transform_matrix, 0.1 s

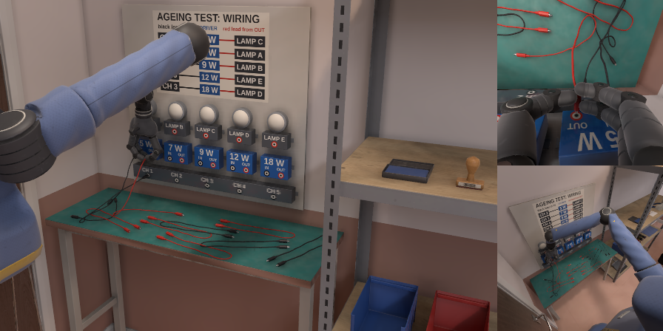R 869 27 194, 11 12 -99, 1 99 12, 0, tips 0 -16 160, 15 1 160, -15 10 161. Base. Camera -706 -1167 817, 86 41 -32, 43 -90 0
matrix: -0.994 0.010 0.106 0.869 0.022 0.993 0.117 0.027 -0.104 0.119 -0.987 0.194; gripper: 0.000; thumb: 0.000 -0.016 0.160; index: 0.015 0.001 0.160; middle: -0.015 0.010 0.161
base: 0.000 0.000 0.000

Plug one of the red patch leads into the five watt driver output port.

matrix: -0.993 0.009 0.118 0.876 0.023 0.992 0.120 0.026 -0.116 0.122 -0.986 0.194; thumb: 0.000 -0.003 0.151; index: 0.015 -0.006 0.155; middle: -0.015 -0.003 0.154
